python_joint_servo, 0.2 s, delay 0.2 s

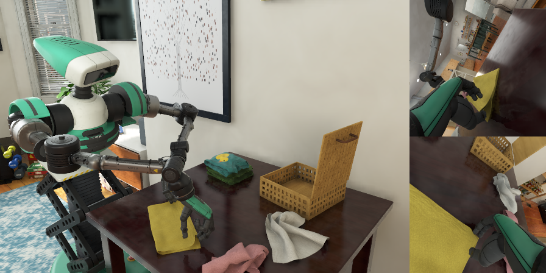R joints 100 8 -91 43 91 -64 -24, 691 -30 775, -7 -28 -96, 54 79 -27, 31, tips 15 24 124, 24 69 126, 6 70 125, -10 41 63, -21 39 58. L joints 50 69 -59 128 55 -21 -26, 487 95 770, 55 -18 -81, -16 93 -32, 30, tips 15 -24 124, 24 -68 126, 6 -70 125, -10 -41 63, -22 -40 57. Torso joints 140. Camera 1264 -603 1352, -63 71 -32, 75 66 -3
right.servo_j([1.746, 0.136, -1.587, 0.749, 1.587, -1.109, -0.414])
right.gripper.move(0.031)
right.move_thumb(0.015, 0.024, 0.124)
right.move_index(0.024, 0.069, 0.126)
right.move_middle(0.006, 0.070, 0.125)
right.move_ring(-0.010, 0.041, 0.063)
right.move_little(-0.021, 0.039, 0.058)
left.servo_j([0.868, 1.208, -1.034, 2.240, 0.965, -0.365, -0.445])
left.gripper.move(0.030)
left.move_thumb(0.015, -0.024, 0.124)
left.move_index(0.024, -0.068, 0.126)
left.move_middle(0.006, -0.070, 0.125)
left.move_ring(-0.010, -0.041, 0.063)
left.move_little(-0.022, -0.040, 0.057)
torso.move(0.140)

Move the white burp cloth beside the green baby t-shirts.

right.servo_j([1.743, 0.110, -1.582, 0.709, 1.589, -1.111, -0.431])
right.gripper.move(0.030)
right.move_index(0.023, 0.070, 0.125)
right.move_middle(0.006, 0.069, 0.125)
right.move_ring(-0.010, 0.041, 0.066)
right.move_little(-0.021, 0.039, 0.059)
left.servo_j([0.875, 1.229, -1.043, 2.239, 0.997, -0.348, -0.470])
left.move_index(0.024, -0.070, 0.125)
left.move_ring(-0.010, -0.041, 0.066)
left.move_little(-0.021, -0.040, 0.058)
